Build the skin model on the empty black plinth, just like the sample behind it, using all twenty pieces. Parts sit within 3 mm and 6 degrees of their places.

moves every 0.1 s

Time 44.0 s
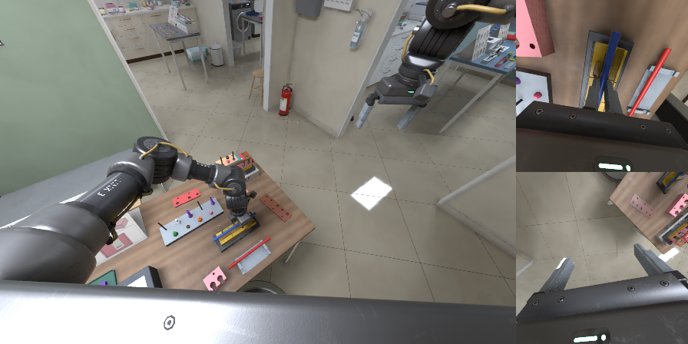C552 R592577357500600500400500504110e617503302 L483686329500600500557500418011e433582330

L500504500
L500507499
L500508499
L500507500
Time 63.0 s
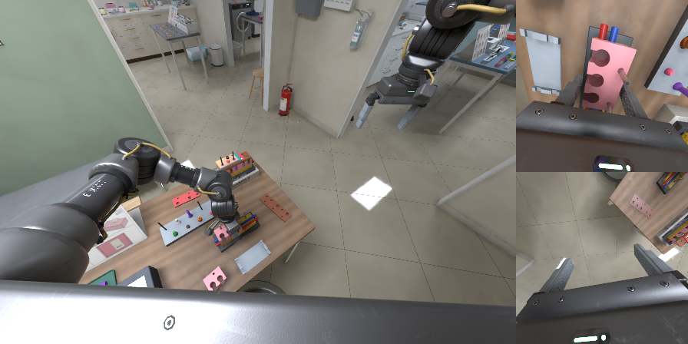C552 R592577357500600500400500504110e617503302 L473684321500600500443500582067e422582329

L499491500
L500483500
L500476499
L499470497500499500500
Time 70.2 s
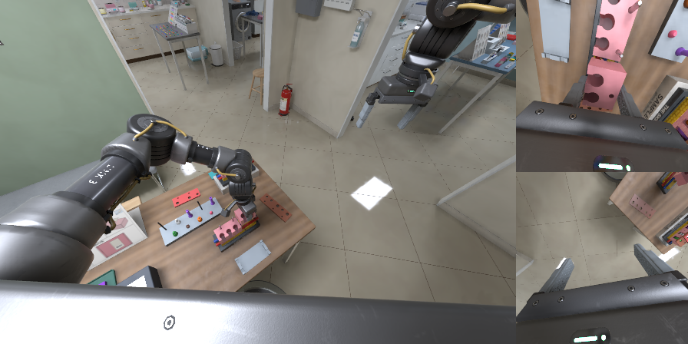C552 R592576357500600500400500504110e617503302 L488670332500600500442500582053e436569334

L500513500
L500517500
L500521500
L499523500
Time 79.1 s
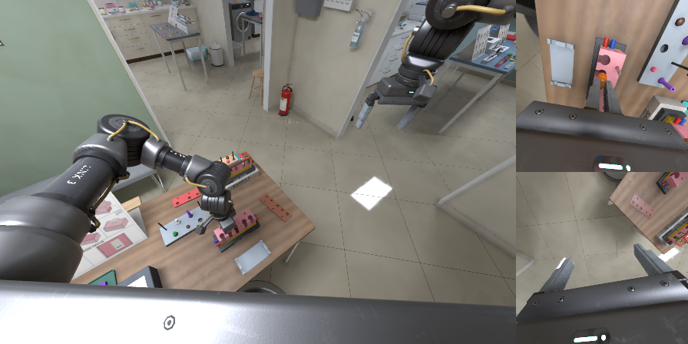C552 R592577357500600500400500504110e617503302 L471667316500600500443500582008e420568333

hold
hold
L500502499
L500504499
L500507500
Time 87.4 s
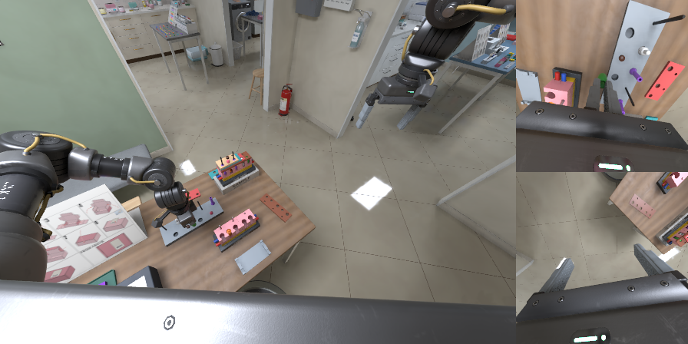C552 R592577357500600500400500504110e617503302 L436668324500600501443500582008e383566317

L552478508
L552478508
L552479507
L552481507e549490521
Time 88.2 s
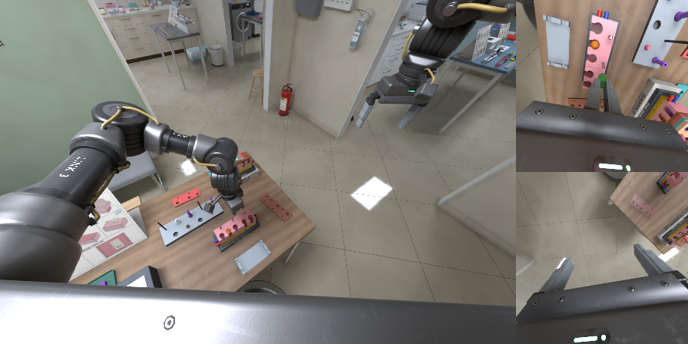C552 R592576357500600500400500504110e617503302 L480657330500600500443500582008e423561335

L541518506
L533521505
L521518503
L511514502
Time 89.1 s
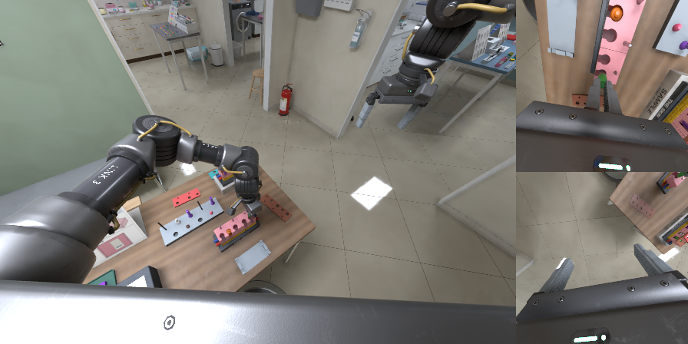C552 R592576357500600500400500504110e617503302 L493666332500600500443500582008e439569334

L500502499
L500504499
L500507500
L500508500e503502499
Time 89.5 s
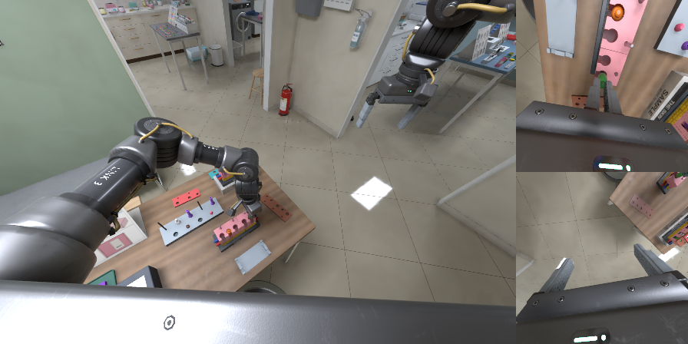C552 R592576357500600500400500504110e617503302 L493669332500600500443500582008e440570334

L500511500
L500513500
L499516500
L500517500
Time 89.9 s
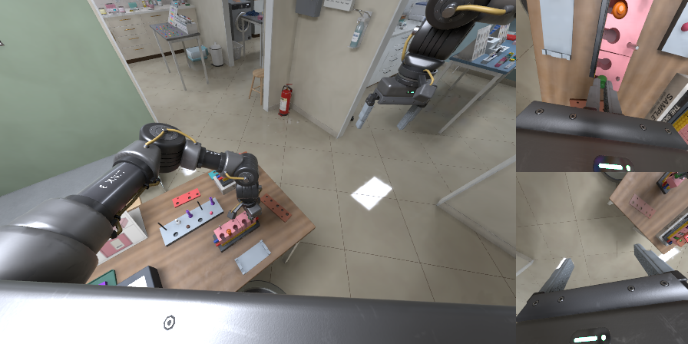C552 R592577357500600500400500504110e617503302 L493675332500600500443500582008e441574333

L500515500
L500509500
L500504500
hold
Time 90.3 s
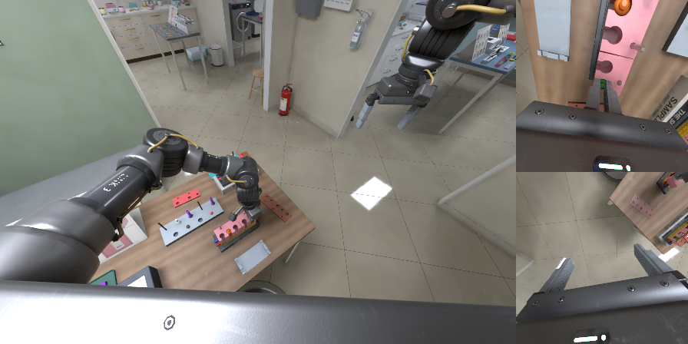C552 R592577357500600500400500504110e617503302 L493678332500600500443500582008e441577332

hold
hold
L500500500500500500515
L500500500500500500509
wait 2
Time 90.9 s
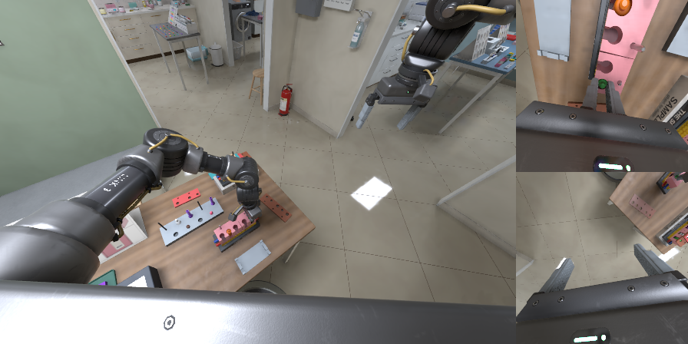C552 R592577357500600500400500504110e617503302 L493678332500600500443500582017e441577332

hold
hold
L500496499
L499491499
L494484500
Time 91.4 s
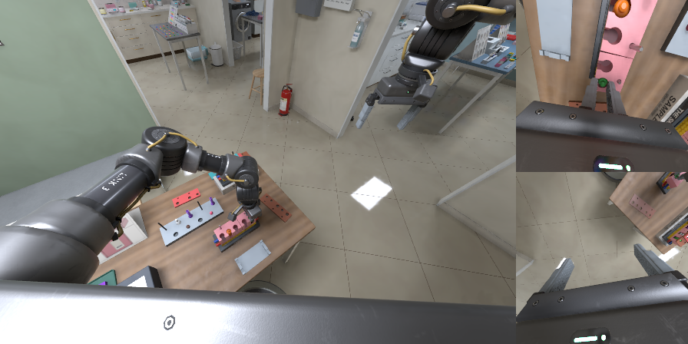C552 R592577357500600500400500504110e617503302 L493677332500600500443500582017e441576332

L488480501
L477477501
L466477500e467479504
L456482501
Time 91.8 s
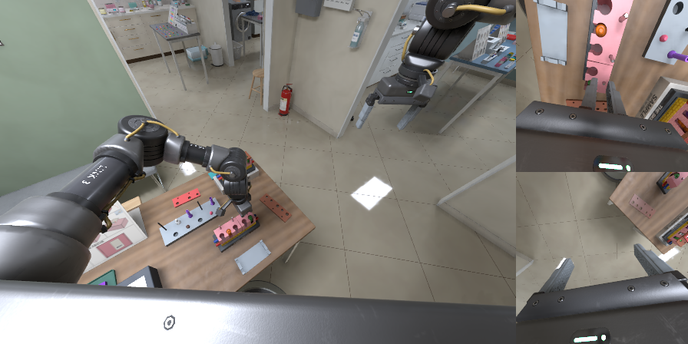C552 R592577357500600500400500504110e617503302 L482667332500600501443500582017e431569334

L450488501499500500503
L447496501
L445502501
L445508500e452499485
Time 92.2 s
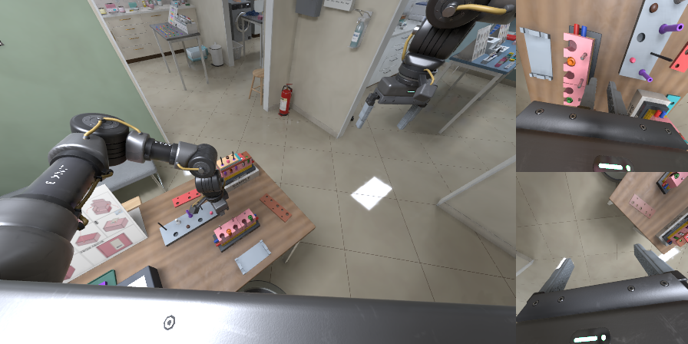C552 R592577357500600500400500504110e617503302 L460666333500600500443500582020e410565331

L447511500e455499483
L447512501e457500481
L447513501e458500479
L446514501
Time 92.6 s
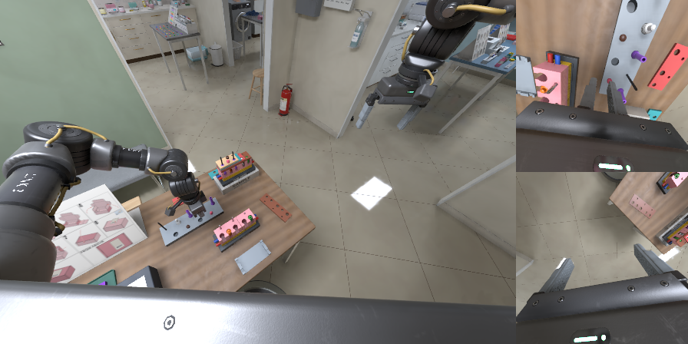C552 R592577357500600500400500504110e617503302 L438671333500600500443500582020e392565323

L446513501
L447513501
L449513500
L455514500e477502480
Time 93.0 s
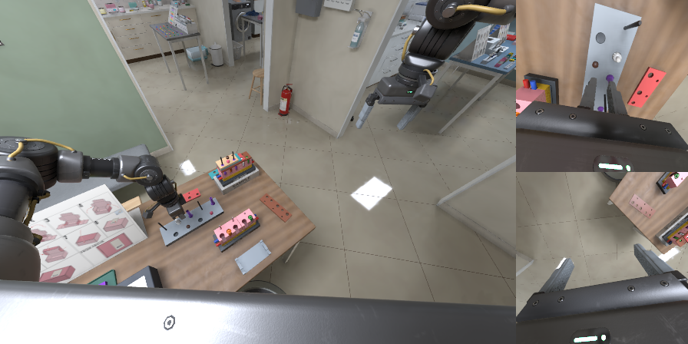C552 R592577357500600500400500504110e617503302 L418676333500600499443501582020e377566312

L464513501e484502485
L476511501e491502491
L487509500
L495506500
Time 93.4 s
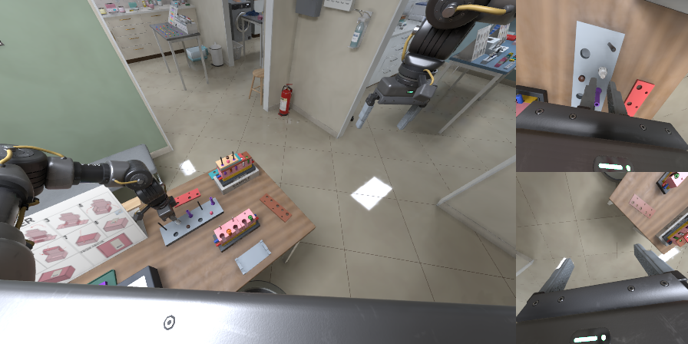C552 R592577357500600500400500504110e617503302 L407681333500600499443501582020e372567308

L499503500
hold
hold
hold
L500504500
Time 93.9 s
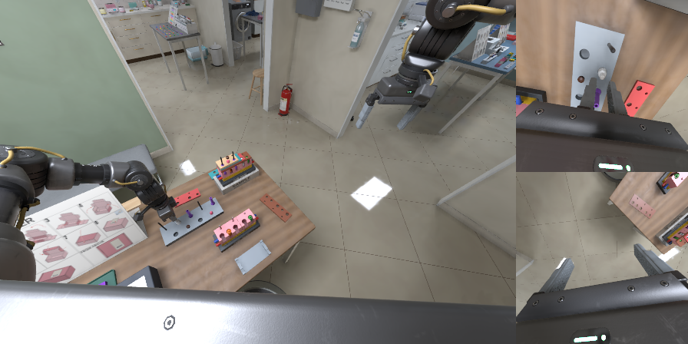C552 R592577357500600500400500504110e617503302 L407682334500600500443500582020e372568308

L500509500
L500514499
L500517499
L500517500
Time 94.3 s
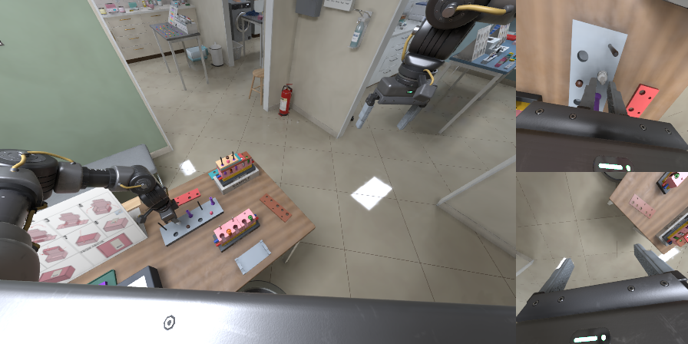C552 R592577357500600500400500504110e617503302 L407687333500600500443500582020e374571308

L500514500
L500509500
L500505499
L500502500
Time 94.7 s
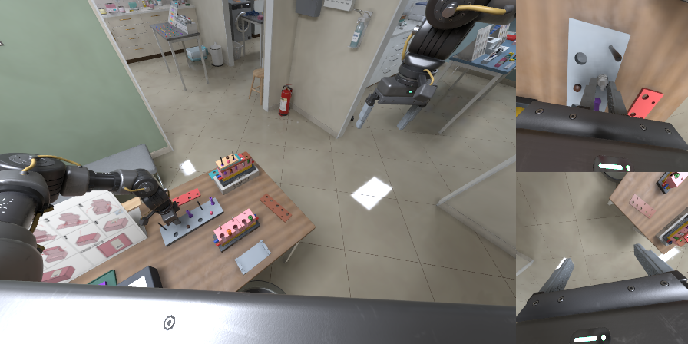C552 R592577357500600500400500504110e617503302 L407692333500600500443500582020e375575308

hold
hold
L500500500501500500479
hold
hold
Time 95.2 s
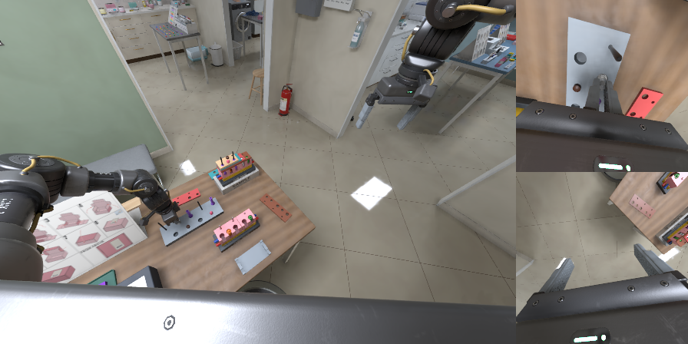C552 R592577357500600500400500504110e617503302 L407692333500600500443500582009e375575308

hold
hold
hold
L500497500
L500493500
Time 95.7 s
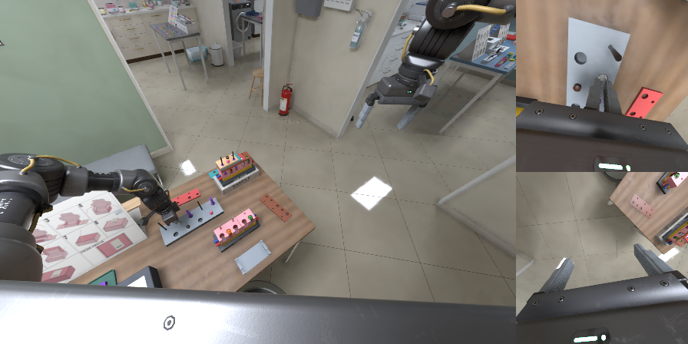C552 R592577357500600500400500504110e617503302 L407691333500600501443500582008e375575308

L500487500
L501482499
L506478499e497486502
L513475499e501484506
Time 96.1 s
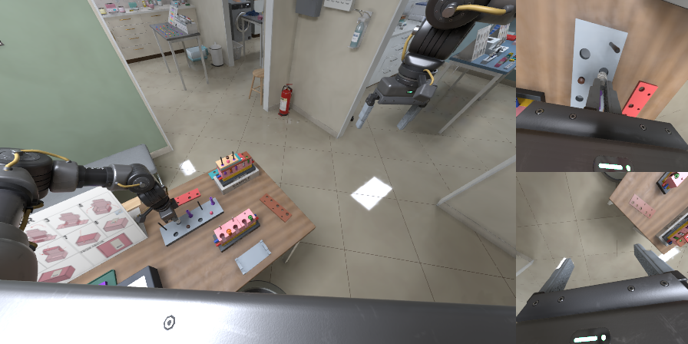C552 R592577357500600500400500504110e618503302 L409683333500600501443499582008e373570308

L524476498
L534477497
L544478497
L549478497
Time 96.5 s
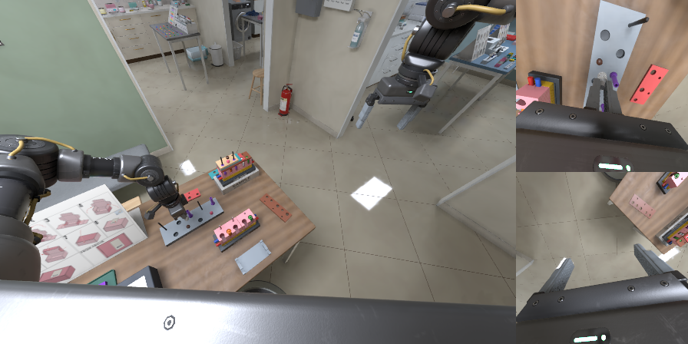C552 R592577357500600500400500504110e617503302 L424673332500600501443499582008e377566313

L551478496e532491526
L552478496
L551479496
L551479496
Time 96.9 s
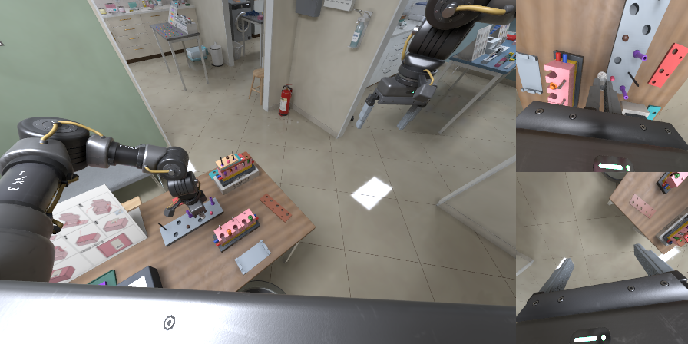C552 R592577357500600500400500504110e617503302 L445664330500600501443500582008e392563323

L551479496
L551480496e545491520
L553483496e548492518
L553487496e550495515
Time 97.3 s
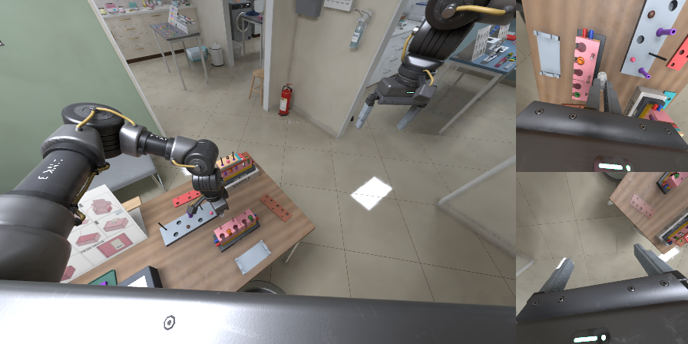C552 R592577357500600500400500504110e617503302 L467657329500600501443500582008e411560332

L550497496e549501511
L546506496e545508507
L536514497e536513503
L525518498500500499500e525515500
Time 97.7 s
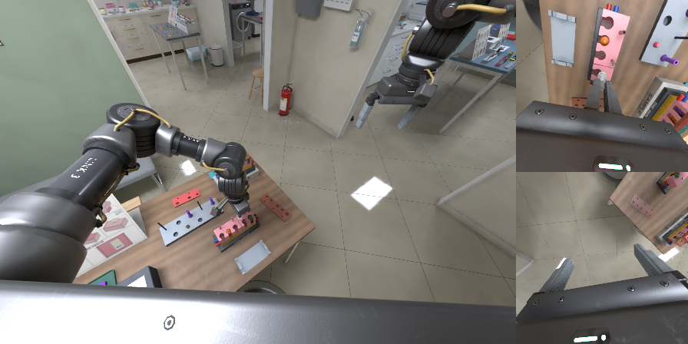C552 R592577357500600500400500504110e617503302 L484659327500600500443500582008e429562335

L513517499
L504513499
L500508500
hold
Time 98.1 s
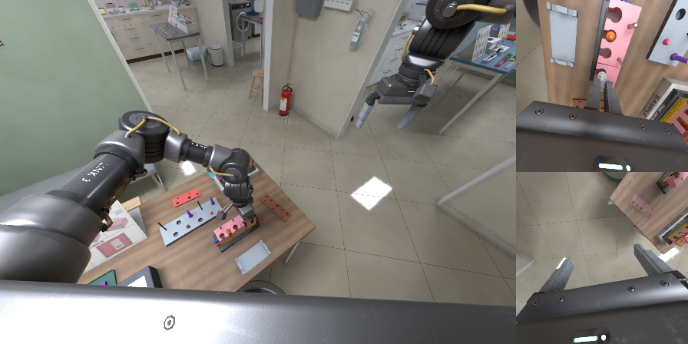C552 R592577357500600500400500504110e617503302 L487664327501600500443500582008e433567334

L500501500
hold
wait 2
L500503500
L500507500
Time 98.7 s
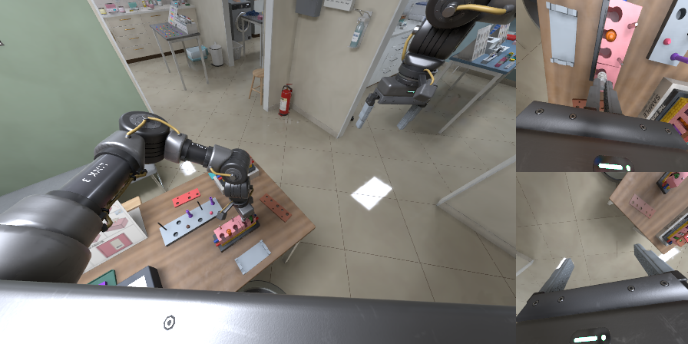C552 R592577357500600500400500504110e617503302 L487665327501600500443500582008e433567334

L500511499
L500512500
L500512500
L500513500
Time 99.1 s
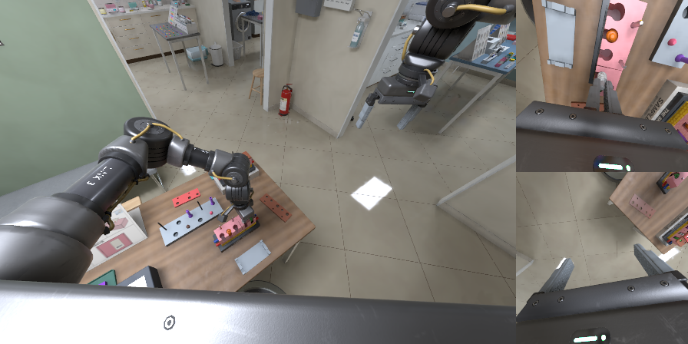C552 R592577357500600500400500504110e617503302 L487669327501600500443500582008e434571334

L500516499
L500518499
L500515500
L500509500
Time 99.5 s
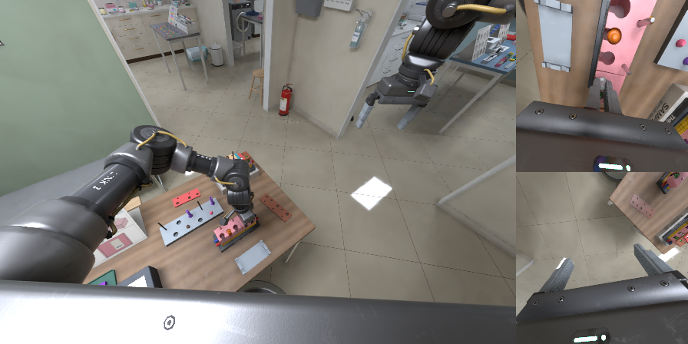C552 R592577357500600500400500504110e617503302 L487677327500600500443500582008e434576332

L500504500
hold
hold
L500500500500500500515
L500500500500500500508
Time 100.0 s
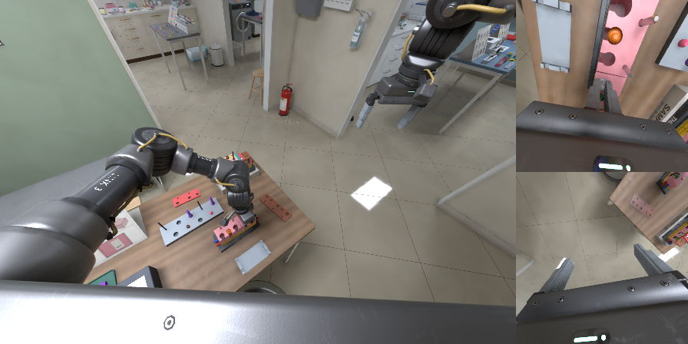C552 R592577357500600500400500504110e617503302 L487678327501600500443500582008e434577332

hold
hold
hold
hold
L500496500
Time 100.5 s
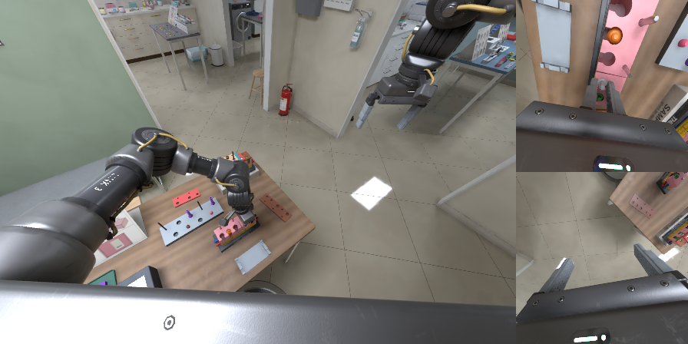C552 R592577357500600500400500504110e617503302 L487678327501600500443500582016e434577332

L499491500
L496484503e497485504
L492479506500500500503
L484476512
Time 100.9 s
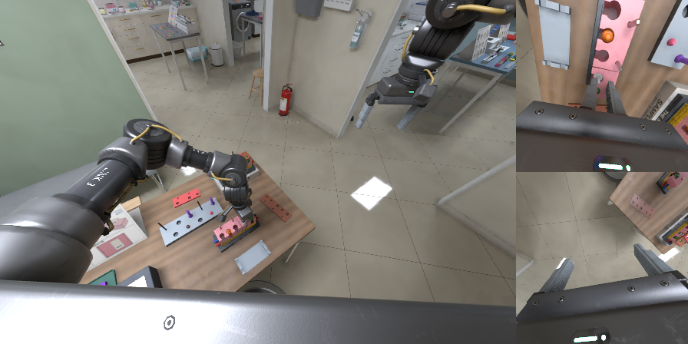C552 R592577357500600500400500504110e617503302 L484670329501600501443500582017e432571333

L475478517499500500505
L465486525
L459496530
L456505532
